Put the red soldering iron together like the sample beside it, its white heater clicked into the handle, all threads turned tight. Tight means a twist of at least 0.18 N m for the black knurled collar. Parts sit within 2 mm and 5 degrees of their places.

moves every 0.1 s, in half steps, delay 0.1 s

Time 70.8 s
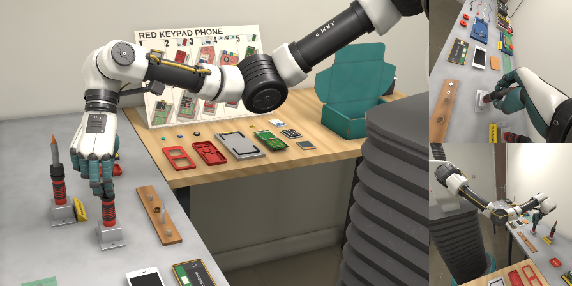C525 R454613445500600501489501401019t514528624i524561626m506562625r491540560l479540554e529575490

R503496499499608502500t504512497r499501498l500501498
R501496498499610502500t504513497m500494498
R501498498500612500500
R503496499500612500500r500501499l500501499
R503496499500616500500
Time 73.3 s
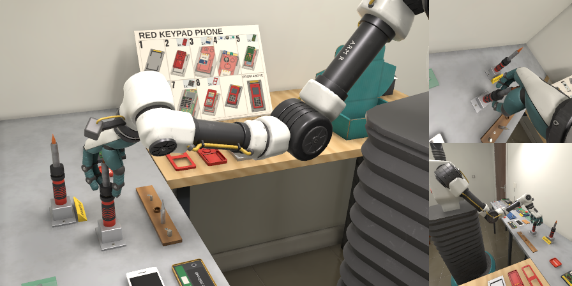C525 R454613445501600499420501560033t514522624i524570625m506569625r490541559l478541553e546588463

R503496499499382502500r500500504l501500502
R503496499500384500500r500500502
R503496499500384500500r500500502
R503496499498388499500l500500502
R503496499498392499500
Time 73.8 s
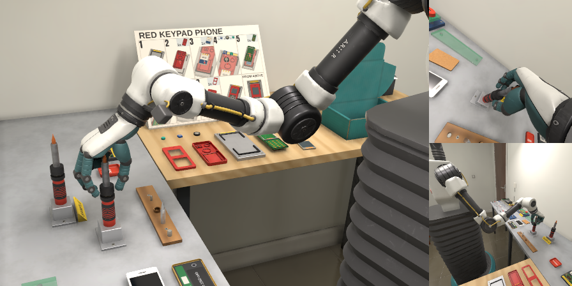C525 R454613445500600501408500462031t515524624i524569625m506570625r490540565l479539558e544588488

R501494498499392497500
R501496498499394497500
R500494500499396497500
R502496501498404499500
R503494499498412499500
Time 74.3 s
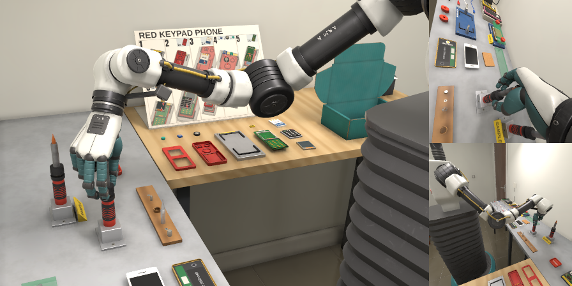C525 R454613445500600501486501401031t515524624i524569625m506570625r490540566l479539559e530576490

R504494499500432500500
R507492498500464500500
hold
R506496502500498500500
hold
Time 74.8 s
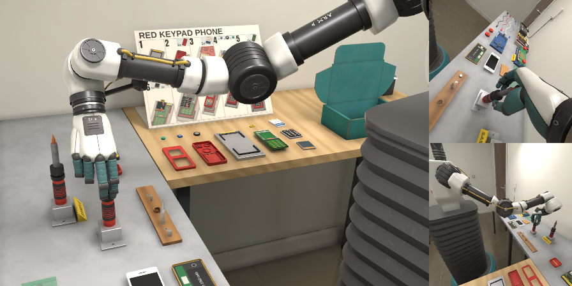C525 R454613444501600500533500406031t515524624i524569625m506570625r490540566l479539559e521565479

hold
Rt500504500i500496500m501495500
R503496499
Rt500504500i500495500m500495500
Rt500499500i500495500m500495500
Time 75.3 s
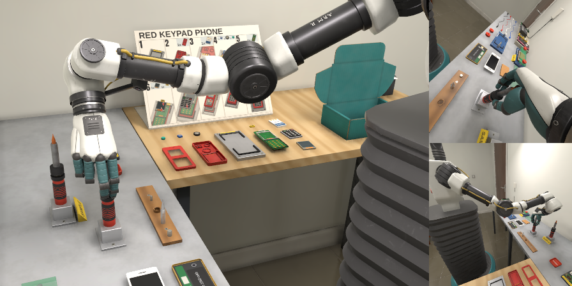C525 R454613445501600500533500406026t515526624i524566625m507566625r490540566l479539559e520565478

Ri500495500m500495500
Ri500495500m500495500
Rt500504499i500499499m500499499
Rt500510498i499498499m500498498r500500499l500500499
Rt501514497i499496498m499496498r500500497l501500497
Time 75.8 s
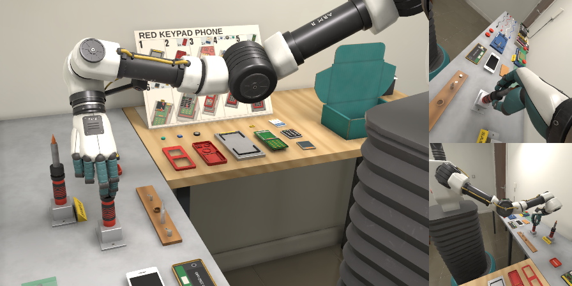C525 R454613444501600500533500406022t515525624i524561626m507561626r490540566l479539559e520565478

Rt501513497i499494498m499495498
R504496499499504502500i499493498m500494498r500500497l501501497
R503496499501530503500t500510498i499494498r500500497l500500498
R503496499502560501500t500508499i499495499m500496499r500500497l500500498
R502496501500578500500t500508498r500500497l500500498
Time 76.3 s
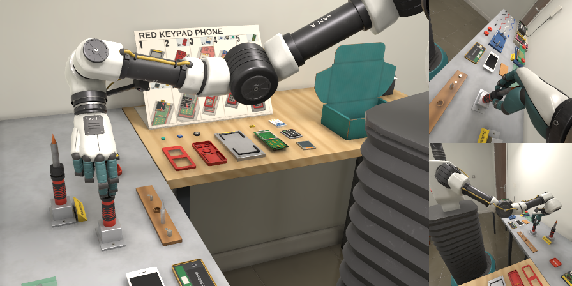C525 R454613445500600500526500403019t515528624i524562625m506561625r490540562l479540555e522567481

R502496501498590499500t501510498r500500497l500501498
R503498499500602500500m500495498l500501498
R503498499500608500500t502509498r500501498l500501498
R503498499499610502500t502510498i499494498
R503498499499610502500t503512497i499494498m500494497l500501499
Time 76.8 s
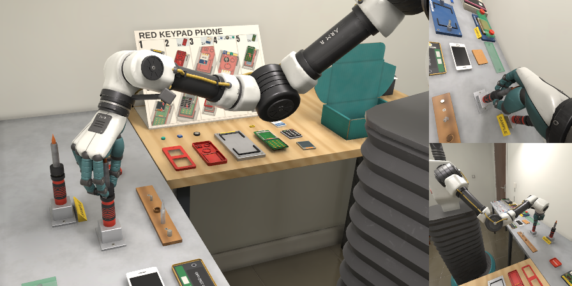C525 R454613445501600501448501414019t514528624i524561625m506561625r491540558l479541552e537582494

R503496499500612500500r499501499
R503496499500614500500
R503498499501618498500r499501499
R503498499503620499500m499494498r500502499
R503496499503620499500
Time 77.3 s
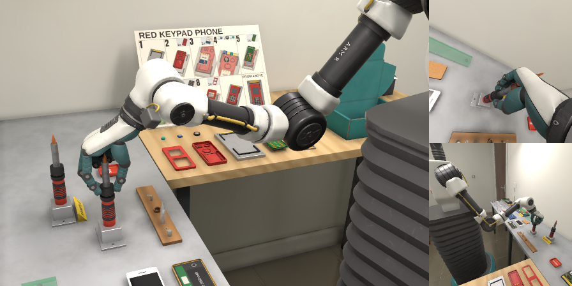C525 R454613445500600499401500485019t514528624i524561625m507561625r490542557l478542551e547591478

R503496499503620499500
R504496499503622499500
R504496499503618499500
R505496497501614498500
R505496497501594498500
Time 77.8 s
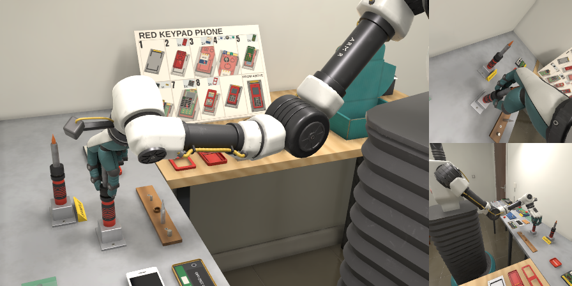C525 R454613445499600499446500584019t514528624i524561625m506561625r490543556l478542551e541582455

R505494497503556499500t504513497
hold
hold
hold
R503496499499498497500t503507498i499496499m500496498
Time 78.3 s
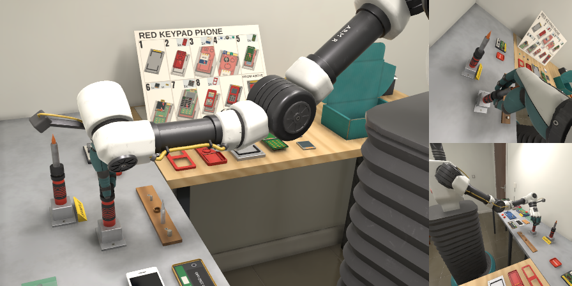C525 R454613445499600500486499599018t513528624i524561625m506561625r490543556l478542551e533571448

R501496498498494499500t500501500i500499500m500499500
R503496499498484508500t500498500i500502500m500502500
R505496497497474516500t500496500i500504500m500504500
R507496498496470520500t501494500i500507500m500508500r500499501l500499501
R506496500493468521500t501497500i500506500m500507500r500499502l500500503
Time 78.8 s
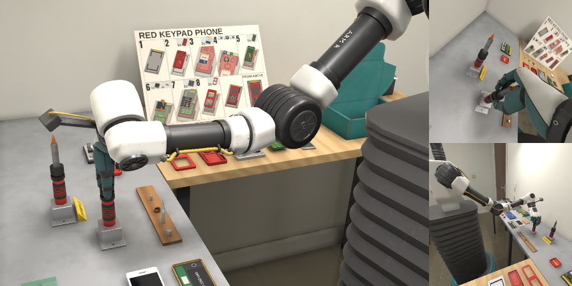C525 R454613445495600498476500597023t513526624i524563625m506564626r490543556l478542551e537576451

R506498502491468520500t501500500r500498506l500499504
R505498504491468520500t501501500m500501500r500499504
R505498504489468520500t501501500r500499507l501497504
R505498504489468520500m500499500r500499505l501498503
R505498504488468517500r500499503l501499503
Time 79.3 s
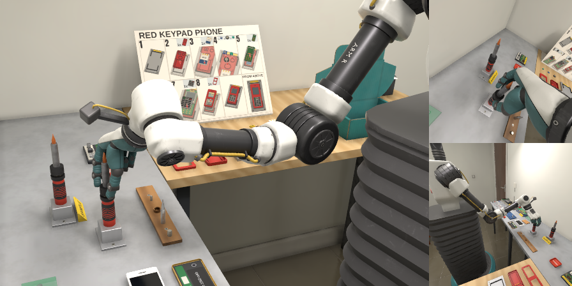C525 R454613445478596486448501585032t515523624i524569625m506571626r490541564l478539557e548588460

R505498504488468517500r500500501
R503498503486468517500r500500501
R503498503484468516500l500500501
R503496503482468515500
R503498503482468515500
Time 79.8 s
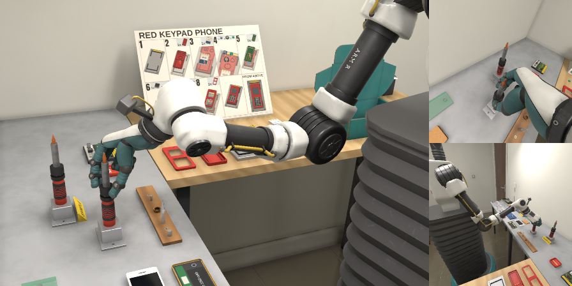C525 R454613445471590467426500567031t515524624i524569625m506570626r490540566l479539559e556595474

R503498505483468513500
R503498503484470512500
R503496503489480507500
R502498501495492503500
R501496498
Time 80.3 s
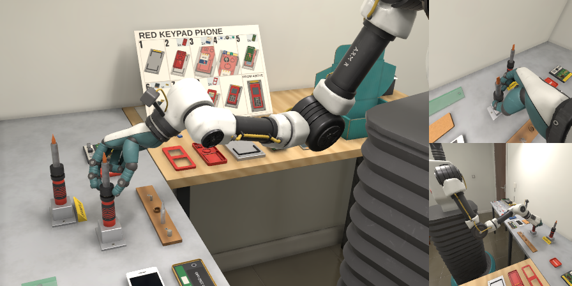C525 R454613446472582450412500548031t515524624i524569625m506570626r490540566l479539560e560596492

hold
hold
Rt500505500i500495500m500494500
hold
Rt500505500i500495500m500494500
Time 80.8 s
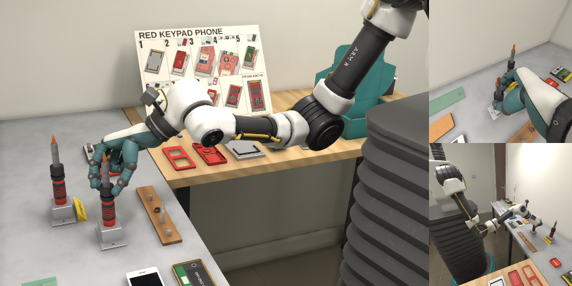C525 R454613446473582450412500548026t515526624i524567625m506567626r490540566l479539560e559596492

Rt500499500i500495500m500494500
Rt500499500i500495500m500499499
Ri500494500
Rt501507499i499497499m500495498
Rt502518495i498493497m500490497r500500497l500501498
Rt502522493i498491496m500488496l501500497
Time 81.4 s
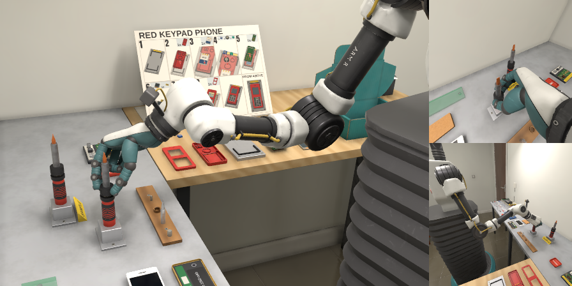C525 R454613446473582450412500548020t515527625i524561626m506563625r490540566l479539559e559596492

Rr500500497l501501497
R505496497500508500500t502520494r500500497l501501498
R506496496500524500500m499488495r500500497l500500498
R506496496500536500500t502521494i498489497m499487495r500500497l500500498
R506496496500542500500t503523492i497488496m499486494r500500497l500500498
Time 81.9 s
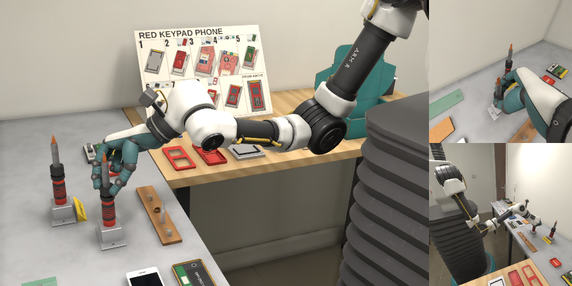C525 R454613446469582452416500554019t514529624i524561625m506563626r490540561l479540556e560597489

R508496496500542500500t503526491i497487495m500484493l500501498
R508498496500542500500t504526490m500483492r500501497l500501498
R508498496500542500500l500501498
R508496496500542500500m498482492l500501498
R508496496500542500500r499501499
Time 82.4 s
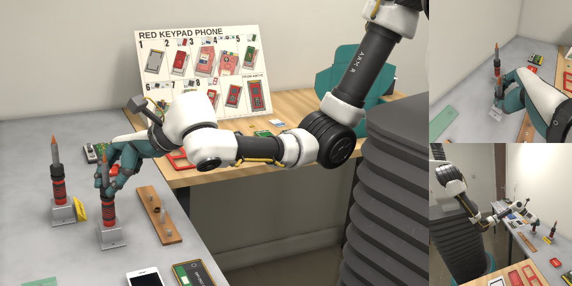C525 R454613445453582467443500582017t514530624i524560625m508564626r490541557l478541552e562597474

R509496497500542500500
R509498497500542500500
R509498497500542500500t505524491m499481491r500502499
R511498497500544500500
R511500497500544500500
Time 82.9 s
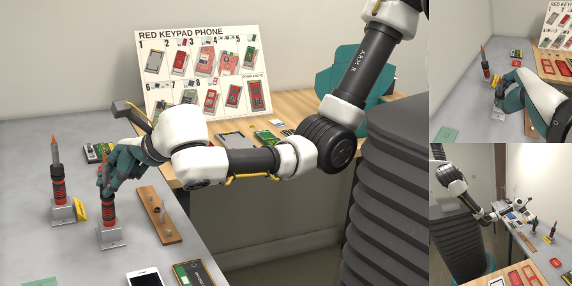C525 R454613445444582486475500597017t513531623i524560625m506565626r490543556l478542551e558594461

R511498497500534500500
hold
R506498500498506499500
Rt507524491i497485494
hold
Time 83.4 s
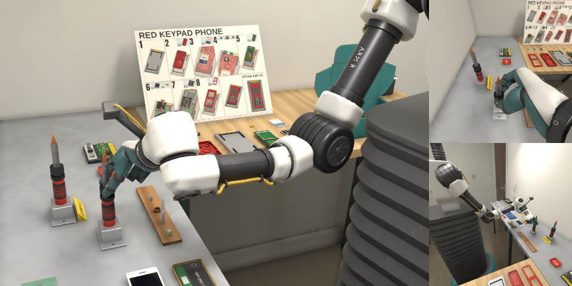C525 R454613445442582496493500600017t512531623i524562626m505564626r490543556l478542551e555591455

Rt506519494i498489496m500486494
Rt502506499i499496499m500495499
Rt500499500i500501500m500501500
R506498500500502500500t500497500i499503500m500503500
Rt500495500i499505500m500505500
Rt501486500i499514499m500512499r500498504l500498504
R503498499t502489500i499515499m500510499l500499503
Rt502494500i500508499m501506499r500498507l501498506
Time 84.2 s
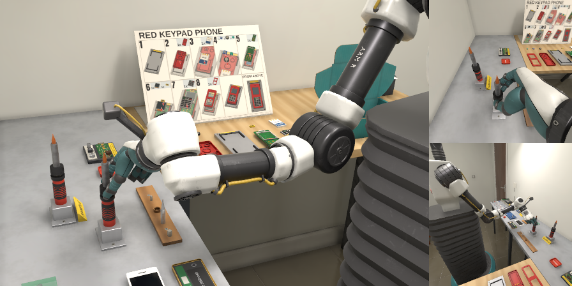C525 R455613445442582497494500600032t513523624i524569626m505571626r490543557l478541552e555591455

Ri500501500m501501500r500500504l500500503
Rr500500504l500500503
R504494501l500500502
R516488501i500499500r500500502
R529482501
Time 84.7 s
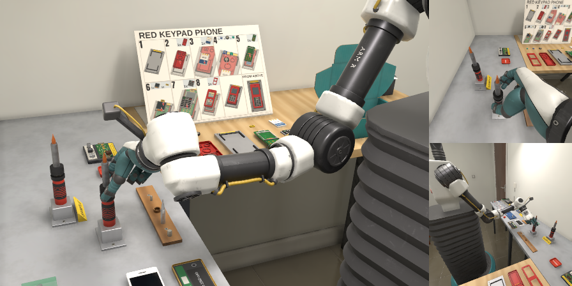C525 R455613445442582497494500600045t515517624i524577625m506577626r490541564l478540558e555591455

R541474503r500499501l501500501
R544466506r500499501
R546454513
R544444519
R541438522
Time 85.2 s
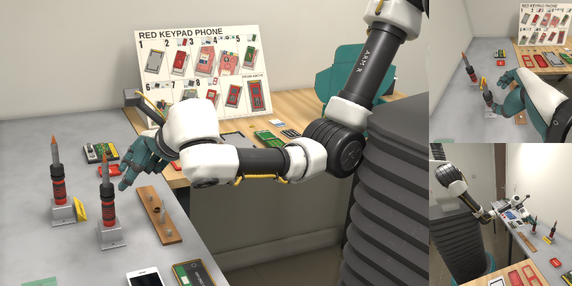C525 R464606446442582496494500600044t515517624i524577625m506577626r490540566l479540559e561594456

R537440522
R530452518
R522464511
R511480504
hold
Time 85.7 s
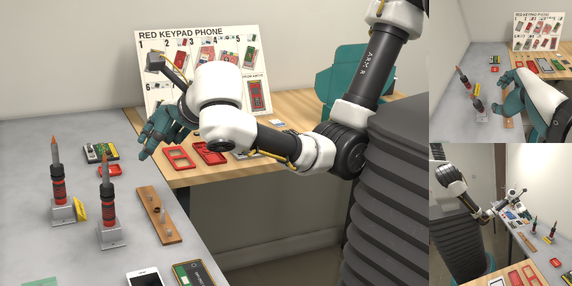C525 R472594451442582496494500600044t515517624i524577625m506577626r490540566l479540559e564595456

hold
hold
hold
hold
hold
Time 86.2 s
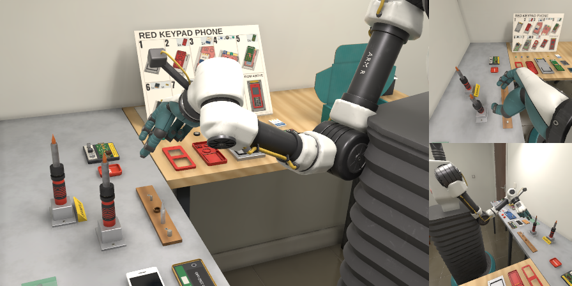C525 R473593451442582497494500600044t515517624i524577625m506577626r490540566l479540559e564595456

hold
hold
hold
hold
hold
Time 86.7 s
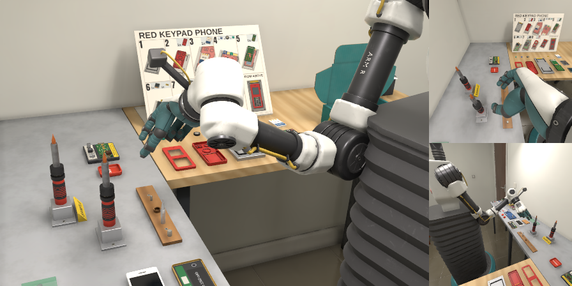C525 R473593451442582497494500600044t515517624i524577625m506577626r490540566l479540559e564595456

done
